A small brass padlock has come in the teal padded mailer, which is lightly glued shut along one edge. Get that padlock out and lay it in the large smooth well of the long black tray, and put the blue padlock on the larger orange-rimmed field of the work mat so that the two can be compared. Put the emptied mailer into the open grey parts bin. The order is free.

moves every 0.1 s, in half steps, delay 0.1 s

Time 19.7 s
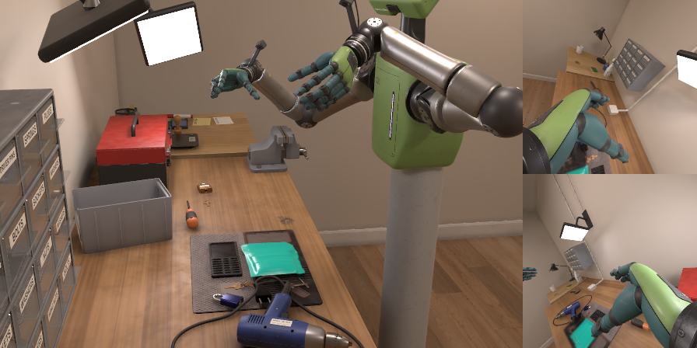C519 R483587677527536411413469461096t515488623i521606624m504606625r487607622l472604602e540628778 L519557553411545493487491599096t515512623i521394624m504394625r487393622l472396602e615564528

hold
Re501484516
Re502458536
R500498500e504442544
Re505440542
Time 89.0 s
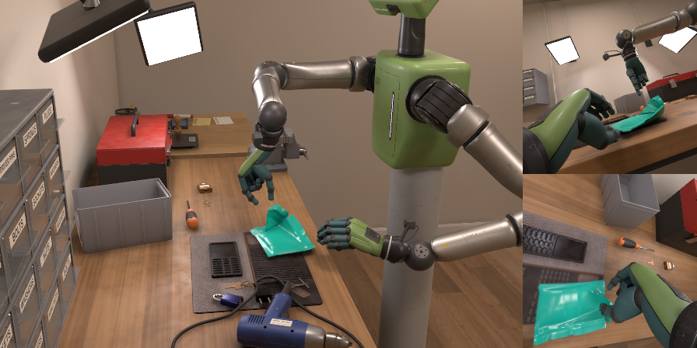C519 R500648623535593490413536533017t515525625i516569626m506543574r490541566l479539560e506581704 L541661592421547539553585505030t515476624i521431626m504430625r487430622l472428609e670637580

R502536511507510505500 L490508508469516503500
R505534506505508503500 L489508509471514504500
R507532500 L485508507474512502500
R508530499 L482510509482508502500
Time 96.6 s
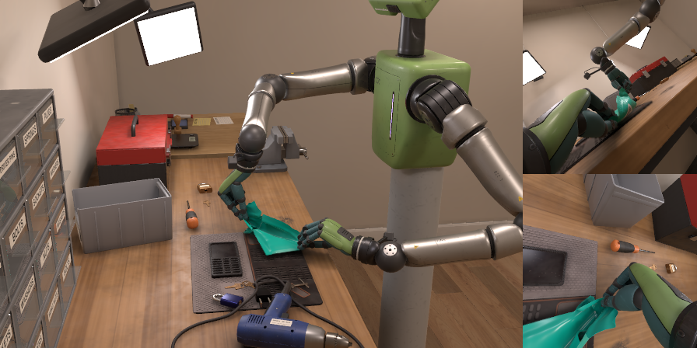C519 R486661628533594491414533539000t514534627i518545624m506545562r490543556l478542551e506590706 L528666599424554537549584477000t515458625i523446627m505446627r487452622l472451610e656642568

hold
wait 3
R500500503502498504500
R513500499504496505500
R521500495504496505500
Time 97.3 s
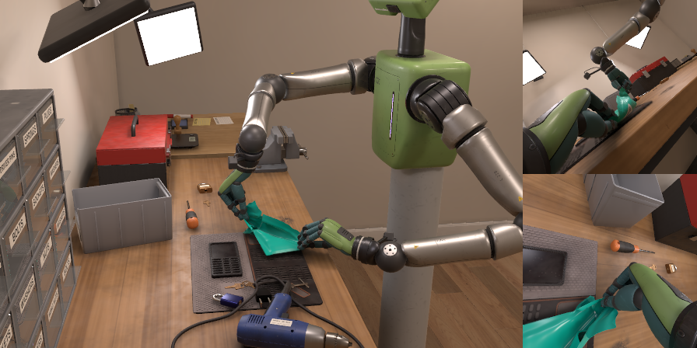C519 R487661628532594492414533539000t514534627i518545624m506545562r490543556l478542551e506590706 L528666599424554536549584477000t515458625i523446627m505446627r487452622l472451610e656642568

R525500493501496506500
R527502492501496506500
R530502489502494504500
R531502487502494504500
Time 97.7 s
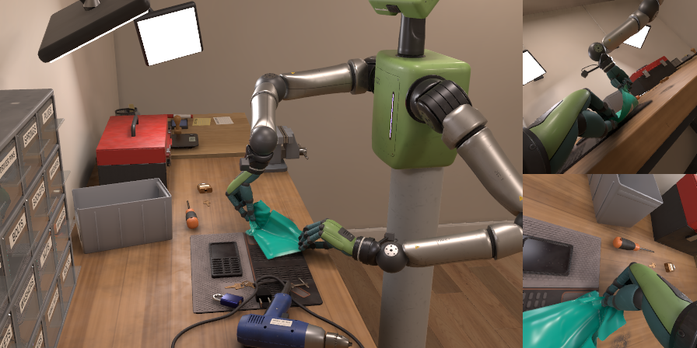C519 R492661627528596494411528536000t512536627i518547624m506545562r490543556l478542551e507590703 L529667598424554536549584477000t515458625i523446627m505446627r487453622l472451610e657641568

R527502489502496504500t508536485i505475486
R516502494t509523491i503485492m500500502r500499502l500499501
Rt510499499i499507500m500498507r500498506l501498505
Rt507485502i496526507m500498508
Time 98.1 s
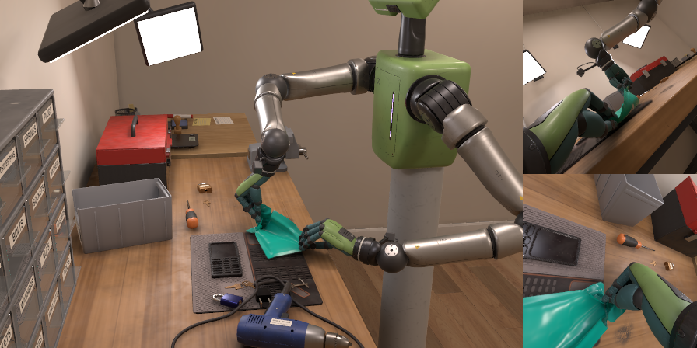C519 R497662625526596496410526534000t507550622i520533618m506546562r490542557l478541552e507590702 L529667598424554536549584477000t515458625i523446627m505446627r487453622l472451610e657641568

Rt506477502i495532507m500498510l501498507
Rt507475503i495534507r500500502
Rt512473503i495536506m500500504r500500502
Rt505492501i498513501r500500502
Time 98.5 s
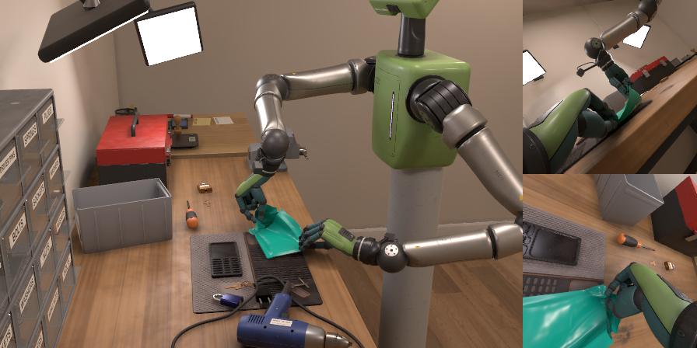C519 R497662625526596496410526534005t512532623i516561624m506544572r490541562l479539558e507590702 L529667598424554536549584477000t515458625i523447627m505446627r487452622l472451610e657641568

Rt501502500i500498500r500500502
R502504494i501491500r500500502e502512497
R504506491t498505500r500500502e505522493
R505508489i500495500e506524492
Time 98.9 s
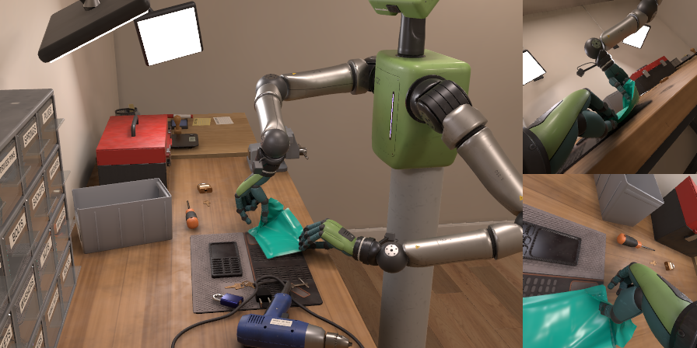C519 R497662624527596496410526534015t516527624i515568625m506544574r490540565l479539559e508592701 L529667598424554536549584477000t515458625i523447627m505446627r487452622l472451610e657641568

R504508488i500498500e506522492
R502510490e506522492
R502508490e506520492
R502504494
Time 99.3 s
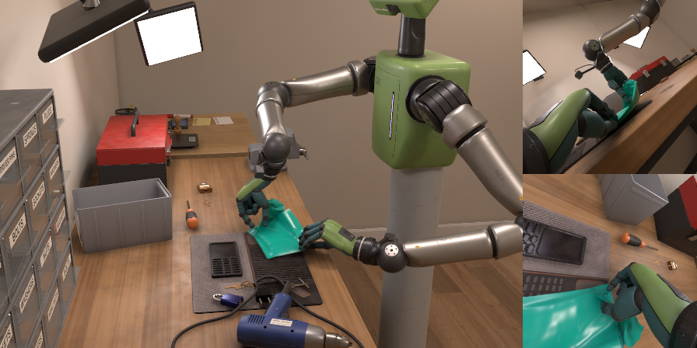C519 R498664622527596496410526534012t515528624i515566625m506544574r490540566l479539559e508596700 L529667598424554536549584477000t515458625i523447627m505446627r487452622l472451610e657641568

hold
hold
R502496494e503506495
R502494487e504512491
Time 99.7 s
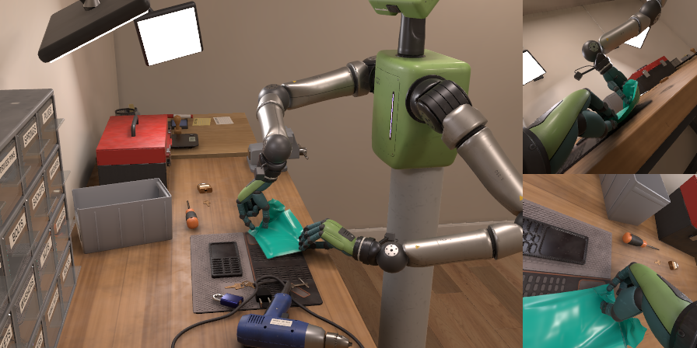C519 R498664621527596496410526534012t515528624i515566625m506544574r490540566l479539559e509598699 L529667598424554536549584477000t515458625i523447627m505446627r487452622l472451610e657641568

R502494487e505512489
R500494490e506512492
hold
hold
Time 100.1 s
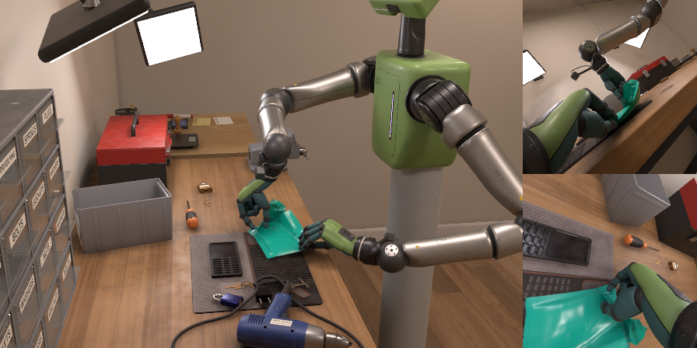C519 R498663619527596496410526534012t515528624i515566625m506544574r490540566l479539559e510600697 L529667598424554536549584477000t515458625i523447627m505446627r487452622l472451610e657641568

hold
Rt500504500i500496500
hold
Rt500504500i500495500
Rt500504500i500495500
Rt500504500i501495500
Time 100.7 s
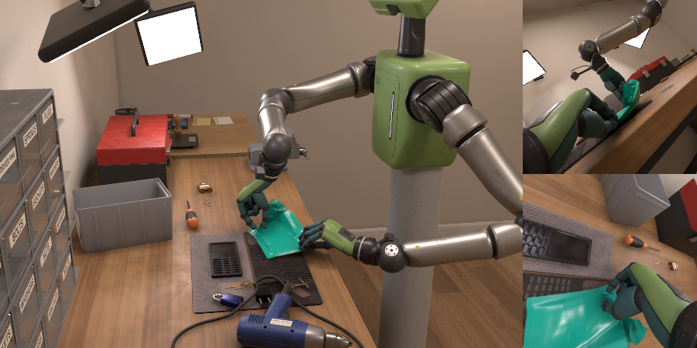C519 R498663619527596496410526534005t515532624i515561625m506544574r490540566l479539559e510600697 L529667598424554536549584477000t515458625i523447627m505446627r487452622l472451610e657641568

Rt500504500i501495500
Rt500504500i501495500
Rt500504500i500495500
Rt500504500i500495500
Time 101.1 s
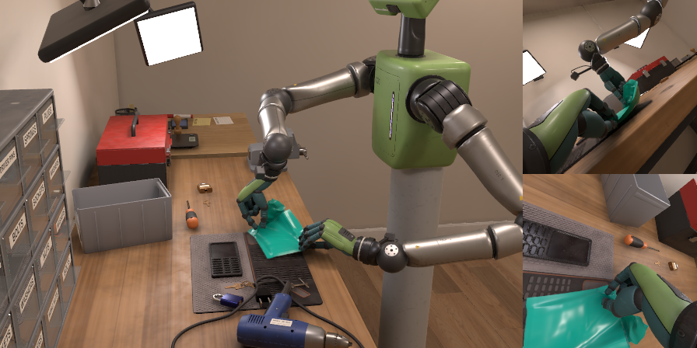C519 R498663619527596496410526534000t515536624i516556626m506544574r490540566l479539559e510600697 L529667598424554536549584477000t515458625i523447627m505446627r487452622l472451610e657641568

Rt500505500i501495499
Rt500505500i501494499
Rt500506500
R501500498t500508499
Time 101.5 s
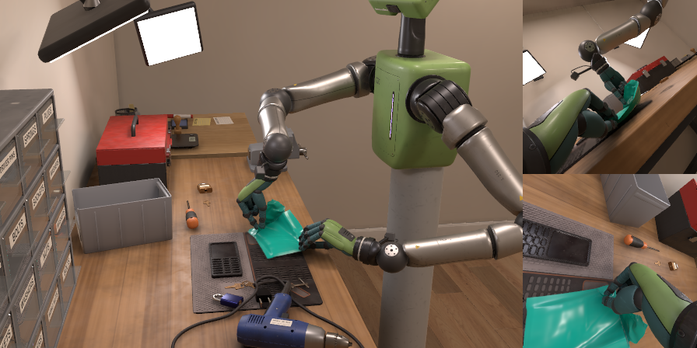C519 R498663619527596496410526534000t515539625i517553626m506544574r490540566l479539559e510600697 L529667598424554536549584477000t515458625i523447627m505446627r487452622l472451610e657641568

Rt500507499i501494498
Rt501513495i502488496m500500499r500500499l500500499
Rt503522491i504478491m500500497r500500497l500500498
Rt504530486i506471486l501500497
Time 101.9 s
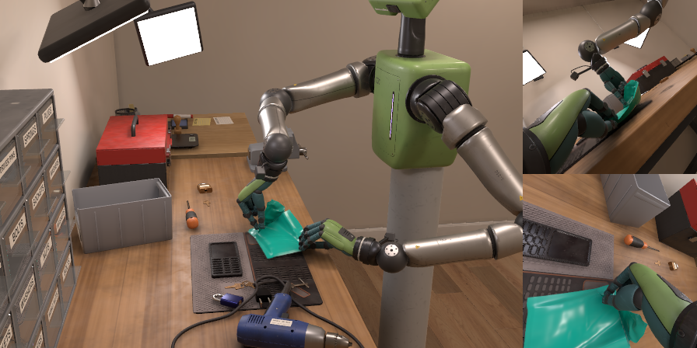C519 R498663618527596496410526534000t515540626i517553626m506544573r490540565l479539559e510600697 L529667598424554536549584477000t515458625i523447627m505446627r487452622l472451610e657641568

Rm500500497r500500497
Rt504530486m500500497r500500497l501501497
Rm500500497
Rm500500497r500500497l500500498
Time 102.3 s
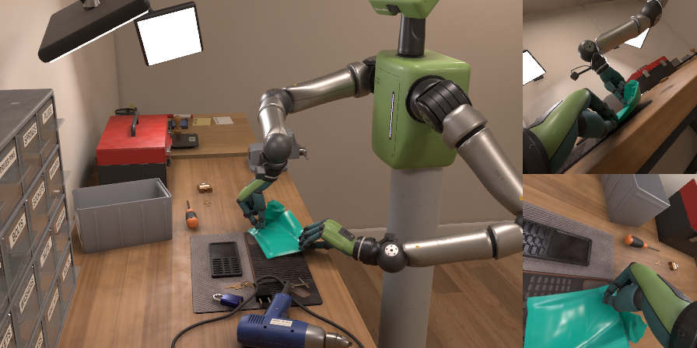C519 R498663618527596496410526534000t514540625i517551626m506544570r490540562l479539556e510600697 L529667598424554536549584477000t515458625i523447627m505446627r487452622l472451610e657641568

Rm500500497r500500497l500500498
Rm500500497l500500498
Rm500500497r500501497l500501498
Rm500500497
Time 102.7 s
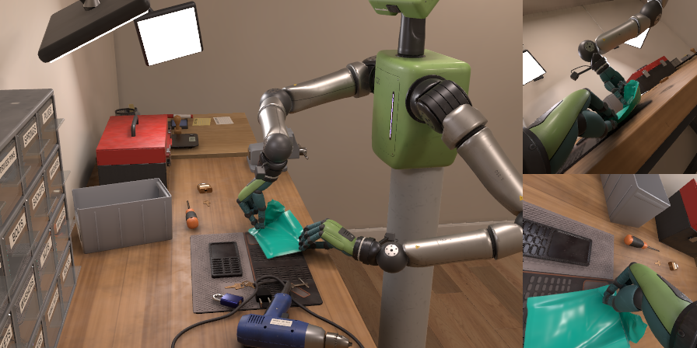C519 R498663618527596496410526534000t514540625i517551626m506544566r490540559l479539553e510600697 L529667598424554536549584477000t515458625i523447627m505446627r487452622l472451610e657641568

Rm500501498l500501499
Rm500501498r499501499l500501499
hold
Rr499501499l500501499
Rr500502499
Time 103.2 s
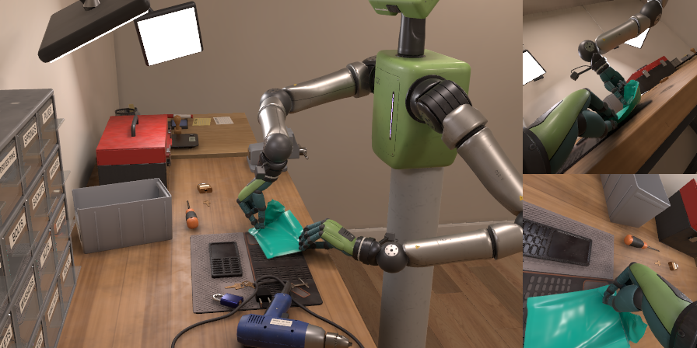C519 R498663618527596496410526534000t514540625i517551626m506545562r490543556l478542551e510600697 L529667598424554536549584477000t515458625i523447627m505446627r487452622l472451610e657641568

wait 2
R489500502
R478498507
R473496508
R474496506
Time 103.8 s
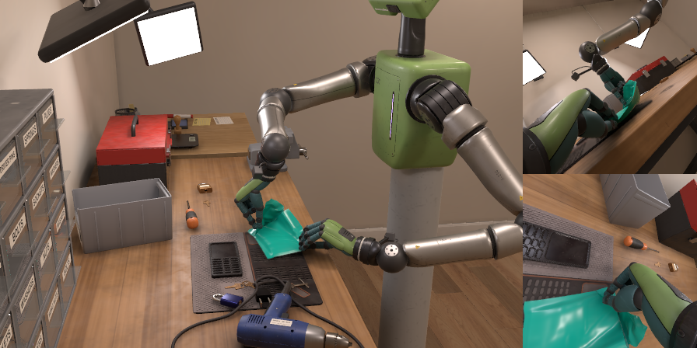C519 R495663619527596496410526534000t514540625i517551626m506545562r490543556l478542551e510599697 L529667598424554536549584477000t515458625i523447627m505446627r487452622l472451610e657641568

R477498506
R478498507
R482498505
R485498504
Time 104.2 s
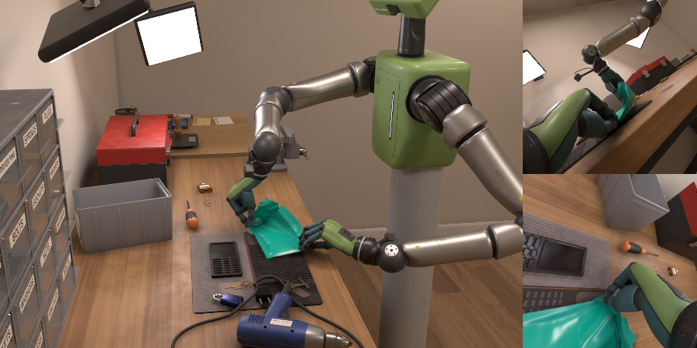C519 R490662620527596496410526534000t514540625i517551626m506545562r490543556l478542551e509598698 L529667598424554536549584477000t515458625i523447627m505446627r487452622l472451610e657641568

R485498504
R485498504
R486498502
R485498504
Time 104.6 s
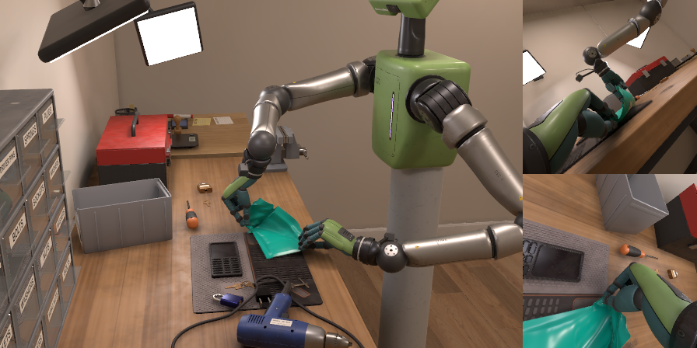C519 R488662621527596496410526534000t514540625i517551626m506545562r490543556l478542551e509598699 L529667598424554536549584477000t515458625i523447627m505446627r487452622l472451610e657641568

R484498506
R484498506500500503500
R489498502
R489498502
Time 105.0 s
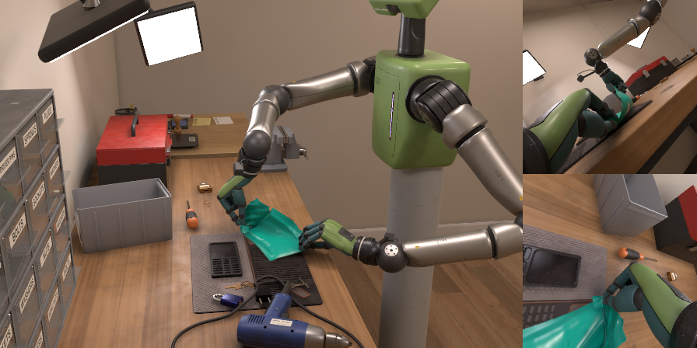C519 R485662622526596496410526534000t514540625i517551626m506545562r490543556l478542551e509597699 L529667598424554536549584477000t515458625i523446627m505446627r487452622l472451610e657641568

hold
R497500500
hold
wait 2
R503502507498508496500 L498480496496502492500
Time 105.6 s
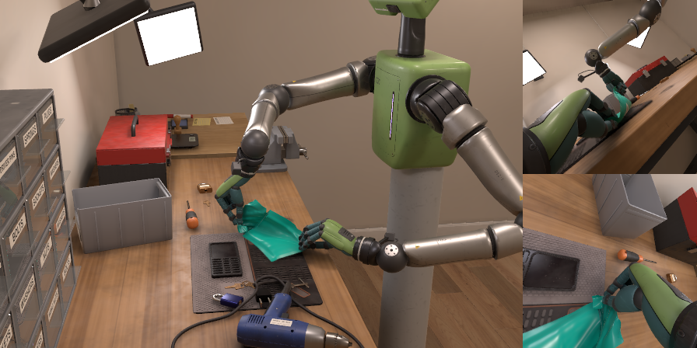C519 R484661622526597496409525534000t514540625i517551626m506545562r490543556l478542551e509597699 L529667598424554536549584477000t515458625i523446627m505446627r487453622l472451610e657641568

R505502513496516492500 L493460495490502486500
R507504515495520489500 L491454499485502487500
R509504516495520489500 L490456500480502493500
R509504516494522491500 L487456501477506498500
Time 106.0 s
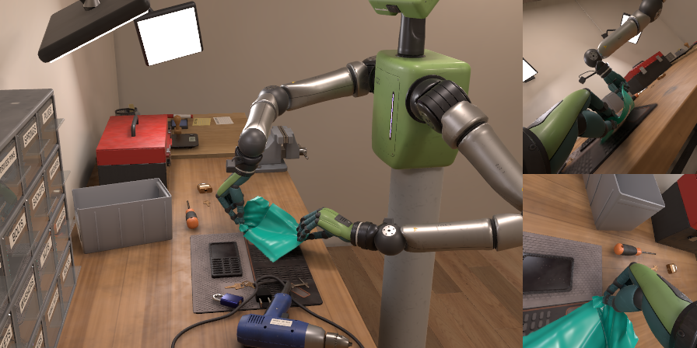C519 R485662625531594489417532545000t514540625i517551626m506545562r490543556l478542551e508599702 L527658597429564531555577467000t515458625i523447627m505446627r487453622l472451610e653630554

R506504516492522490500 L483458503476508500500
R503504517494522491500 L482460505477508501500
R506506516493522493500 L481462506477510501500
R507506517493522493500 L477464506476514503500
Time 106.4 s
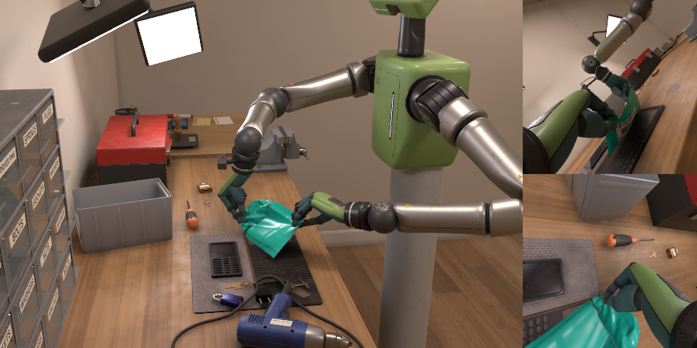C519 R487663628534592479428540556000t514540625i517551626m506545562r490543556l478542551e508602707 L524649598431569524552569451000t515458625i523447627m505446627r487453622l472451610e644617540

R503506519493524493500 L474466506478516504500
R503506519492526494500e501522530 L472466509478520507500
R505506521490526493500 L472468512477522508500
R503508519492526494500 L473474511480522508500
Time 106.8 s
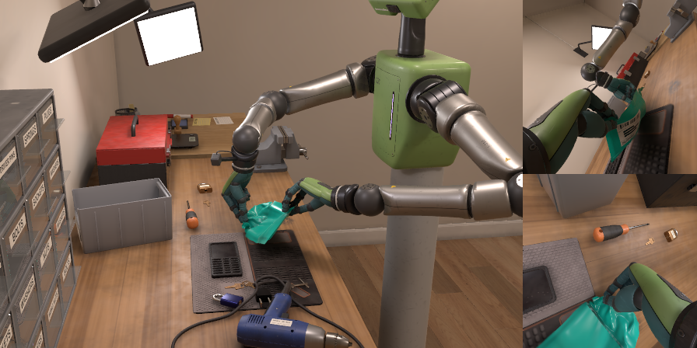C519 R488664632533588466441547566000t514540625i517551626m506545562r490543556l478542551e508606713 L518642600431569522541561432000t515458625i523447627m505446627r487453622l472451610e630604531

R502506518492524497500 L473476511483522507500
R503506517492524497500 L475478512482522509500e455482488
R502506518491524496500 L474476516480524511500e459496493
R503506517491522496500 L477478518480524511500
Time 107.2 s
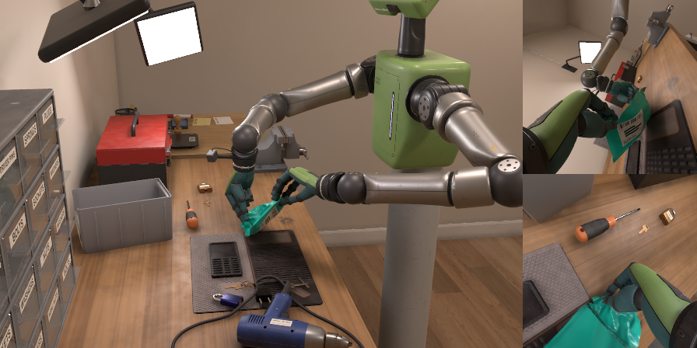C519 R488665635528586457454552572000t514540625i517551625m506545562r490543556l478542551e508608718 L513638603431568523526554420000t515458625i523447627m505446627r487453622l472451610e623599529

R502504514492520497500 L482480519483520510500
R503504509495518497500 L486480520483518510500
R503504507495518497500i505473486 L491482520484516509500
R501502506494516498500 L493484520486514510500
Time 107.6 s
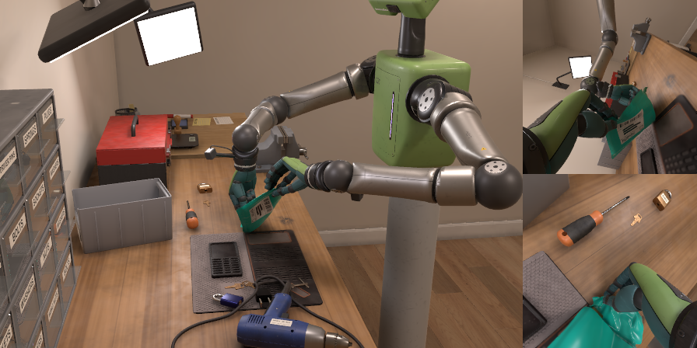C519 R488666637523583449466556575000t514540625i517551625m506545562r490543556l478542551e509611723 L509633607430566525510544411000t515458625i523447627m505446627r487453622l472451610e615600528

R503502507494514498500 L496484519486514510500
R502502504497512498500 L497486518487512508500
R502502501497508498500 L499488519488508506500
R502502501498506499500 L501490520489506505500
